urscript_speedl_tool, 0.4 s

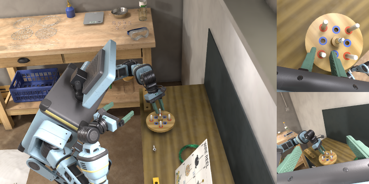R -141 986 1088, 61 7 79, 79 -4 -61, 110. L 44 1294 1405, 27 90 -34, -79 1 -61, 34. Camera 1375, -4 63 77, 100 6 0

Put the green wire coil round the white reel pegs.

speedl(in_tool([0.000, 0.000, 0.000, 0.00, 0.00, 0.00]), a=5) # right
rq_move(0) # right
speedl(in_tool([0.059, 0.003, -0.071, 0.09, 0.02, -0.15]), a=5) # left
rq_move(177) # left
